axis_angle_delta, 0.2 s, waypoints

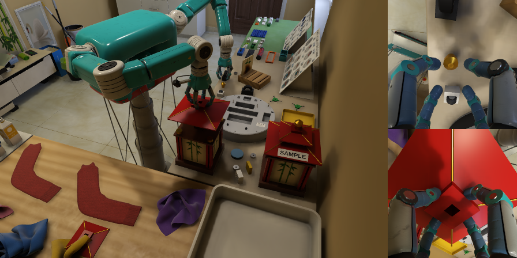R 473 -75 303, 0 0 -100, -31 95 0, 46, tips 0 -29 123, 29 0 123, 0 30 123, -30 0 123. L 227 473 79, 1 0 -100, 35 94 1, 46, tips 0 30 123, 30 0 123, 0 -30 123, -30 0 123. Base. Camera 967 -697 872, -49 57 -66, 78 63 -2

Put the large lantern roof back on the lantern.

right position: 0.1 0.1 0.2; rotation: -0.55 0.10 0.83 0.1; gripper: 3.1; thumb: 0.0 2.3 -1.0; index: -3.1 -0.1 -1.6; middle: -0.2 -3.2 -1.6; ring: 3.2 -0.1 -1.6
left position: 0.0 0.0 0.0; rotation: -0.05 0.19 -0.98 0.3; gripper: 4.6; thumb: 0.0 -0.1 0.0; index: 0.0 0.0 0.0; middle: 0.0 0.0 0.0; ring: 0.0 0.0 0.0
base: 0.0 0.0 0.0
